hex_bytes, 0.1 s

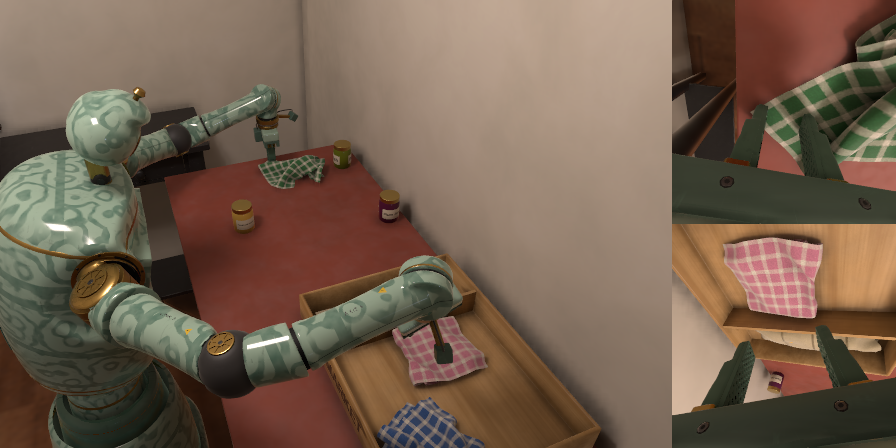R 153 721 679, 14 85 51, -87 35 -34, 60. L -212 892 1538, 1 100 0, 25 -1 -97, 31. Base. Camera 906, 0 60 80, 100 1 0

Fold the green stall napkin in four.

73387D8357B87B784175580080E7FF809801804BDE800800800
